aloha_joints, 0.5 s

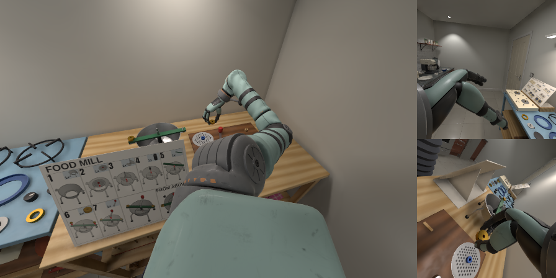R joints -42 51 68 87 142 -121 -32, 89 -647 206, 3 -1 -100, 86 51 2, 21, tips 13 20 105, 19 54 106, 3 54 105. L joints 29 123 18 133 -122 70 -71, 388 249 586, 70 -47 -54, -67 -69 -27, 81, tips 13 10 103, 18 -89 104, 3 -89 105. Torso joints 355. Base. Head -80 43. Camera 19 -83 631, 11 -72 -69, -98 -17 3
[0.499, 2.138, 0.312, 2.326, -2.130, 1.215, -1.246, 1.00, 0.013, 0.010, 0.103, 0.018, -0.089, 0.104, 0.003, -0.089, 0.105, -0.735, 0.889, 1.181, 1.514, 2.485, -2.107, -0.559, 0.26, 0.013, 0.020, 0.105, 0.019, 0.054, 0.106, 0.003, 0.054, 0.105, 0.355, 0.000, 0.000, 0.000, -1.397, 0.754]

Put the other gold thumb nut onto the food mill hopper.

[0.502, 2.139, 0.313, 2.322, -2.124, 1.216, -1.252, 1.00, 0.013, 0.010, 0.103, 0.018, -0.089, 0.104, 0.003, -0.089, 0.105, -0.482, 1.168, 0.851, 1.374, 2.556, -2.143, -0.653, 0.07, 0.014, 0.031, 0.102, 0.018, 0.046, 0.103, 0.003, 0.050, 0.104, 0.354, 0.000, 0.000, 0.000, -1.396, 0.754]
